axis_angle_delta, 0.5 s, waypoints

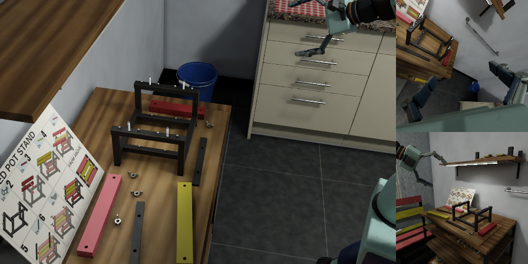R 470 -303 465, 84 -9 -53, 43 -47 77, 138. Base. Camera 228 946 1064, 30 -71 -64, -90 -43 5

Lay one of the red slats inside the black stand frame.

position: 1.1 5.2 -11.5; rotation: -0.89 0.43 0.18 34.3
base: 0.0 0.0 0.0
